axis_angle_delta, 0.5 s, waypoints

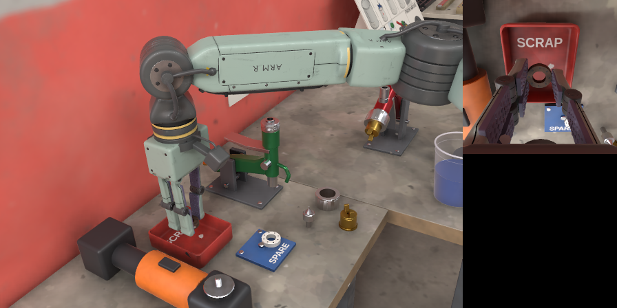R 781 299 58, 1 0 -100, 29 -96 0, 28. Camera 263 567 498, 71 -49 -50, -61 -79 -8

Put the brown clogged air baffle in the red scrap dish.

position: 0.2 0.0 -3.4; rotation: 0.96 0.27 0.08 0.1; gripper: 2.2
